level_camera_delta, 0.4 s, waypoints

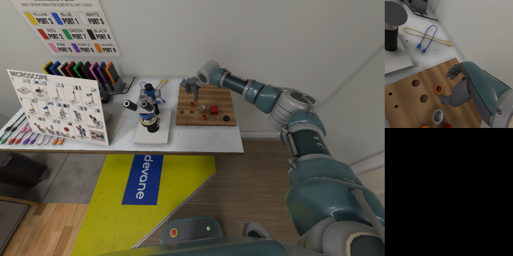R 0 531 588, 0 100 0, -49 -1 87, 52, tips 15 13 125, 24 81 126, 6 80 125, -10 40 66, -21 39 60. Base. Head -6 55. Camera 620, 0 82 58, 100 0 0

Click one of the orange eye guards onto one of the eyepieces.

R502516503501500500501t500499500i500500500m500500500r500500500l500499499 B501500500
